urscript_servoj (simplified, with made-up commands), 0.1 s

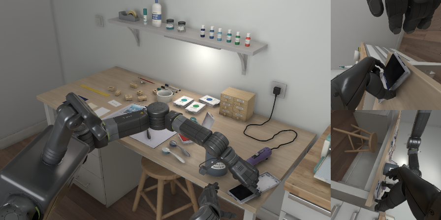R joints 87 0 -30 70 81 -72 -113, 701 122 44, 60 62 -50, -69 72 6, 93, tips 15 -7 124, 21 101 125, 4 101 125, -12 101 122, -28 101 104. L joints 123 43 -94 79 67 -49 -10, 794 263 14, 38 38 -84, -71 70 0, 49, tips 16 -3 125, 15 -87 126, 6 -45 63, -10 -43 56, -22 -42 51. Torso joints 25. Camera 708 -730 864, -21 85 -48, 97 23 0
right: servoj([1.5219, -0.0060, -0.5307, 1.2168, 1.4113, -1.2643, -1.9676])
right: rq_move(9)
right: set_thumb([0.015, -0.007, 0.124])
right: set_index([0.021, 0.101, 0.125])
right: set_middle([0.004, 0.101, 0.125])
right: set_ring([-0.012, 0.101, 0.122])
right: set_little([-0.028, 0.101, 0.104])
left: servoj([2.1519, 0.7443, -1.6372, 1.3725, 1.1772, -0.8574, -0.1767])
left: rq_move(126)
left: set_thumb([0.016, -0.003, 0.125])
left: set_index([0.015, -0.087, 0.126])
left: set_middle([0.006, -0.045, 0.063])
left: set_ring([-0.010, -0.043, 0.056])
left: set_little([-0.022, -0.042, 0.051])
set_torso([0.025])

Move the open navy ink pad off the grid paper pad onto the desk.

right: servoj([1.5226, -0.0068, -0.5307, 1.2158, 1.4112, -1.2643, -1.9678])
right: set_middle([0.004, 0.100, 0.125])
right: set_ring([-0.013, 0.102, 0.122])
left: servoj([2.1527, 0.7458, -1.6359, 1.3726, 1.1796, -0.8576, -0.1795])
left: rq_move(124)
left: set_thumb([0.015, -0.001, 0.125])
left: set_index([0.015, -0.089, 0.126])
left: set_middle([0.006, -0.045, 0.062])
left: set_little([-0.021, -0.041, 0.051])
